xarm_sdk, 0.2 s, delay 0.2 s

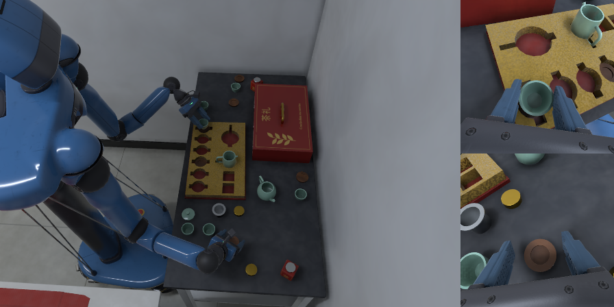R 451 -402 42, 57 43 -70, 60 -80 0, 72. L 530 164 80, 42 -57 -71, -80 -60 0, 48. Base. Camera 275 -839 1313, 20 53 -82, 93 -37 -1
right.set_servo_cartesian([451.0, -401.7, 41.7, -179.9, -45.2, 37.0])
right.set_gripper_position(655)
left.set_servo_cartesian([529.7, 164.1, 79.9, 179.9, -44.9, -53.3])
left.set_gripper_position(435)
base.move(0.0, 0.0, 0.0)

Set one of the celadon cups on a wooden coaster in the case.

right.set_servo_cartesian([451.1, -401.7, 36.2, -179.8, -45.2, 36.4])
left.set_servo_cartesian([529.5, 164.9, 75.1, 180.0, -44.9, -53.8])
left.set_gripper_position(345)
base.move(0.1, 0.2, 0.0)
